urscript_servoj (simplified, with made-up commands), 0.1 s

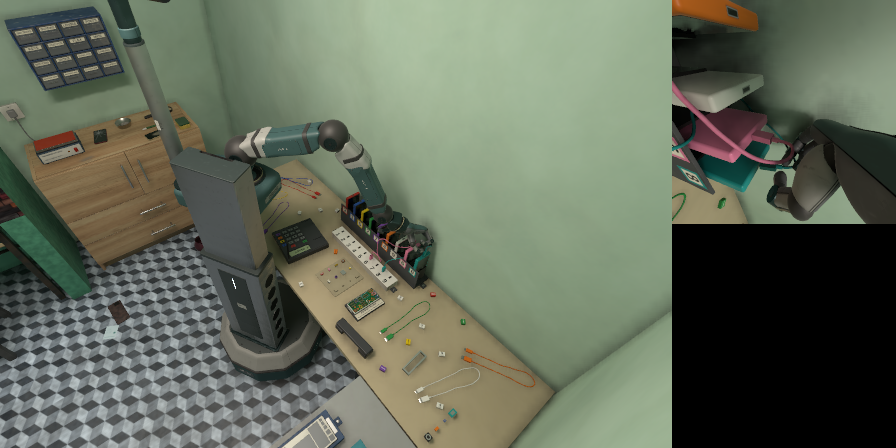R joints 78 65 89 -33 -63, 178 -688 193, -41 -65 -64, 84 -54 0, 4, tips 17 32 107, 18 59 108, 6 44 74. Torso joints 806. Base. Camera -754 -692 1249, 64 26 -73, 39 -92 1
servoj([1.3665, 1.1328, 1.5559, -0.5838, -1.1042])
rq_move(244)
set_thumb([0.017, 0.032, 0.107])
set_index([0.018, 0.059, 0.108])
set_middle([0.006, 0.044, 0.074])
set_torso([0.806])
set_base([0.000, 0.000, 0.0000])

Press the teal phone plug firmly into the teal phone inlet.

servoj([1.3772, 1.1354, 1.5410, -0.5688, -1.1071])
rq_move(254)
set_thumb([0.017, 0.035, 0.107])
set_index([0.019, 0.054, 0.108])
set_base([0.000, 0.000, 0.0003])
